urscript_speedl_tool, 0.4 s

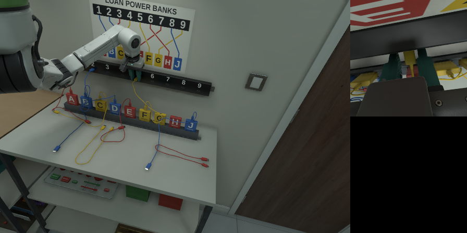R -154 442 944, 6 94 34, 98 0 -19, 27. Base. Camera 1549, 7 58 81, 99 -13 0

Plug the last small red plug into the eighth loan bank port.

speedl(in_tool([-0.053, 0.043, -0.101, -0.07, 0.06, 0.12]), a=5)
rq_move(191)
set_base([0.000, 0.000, 0.000])
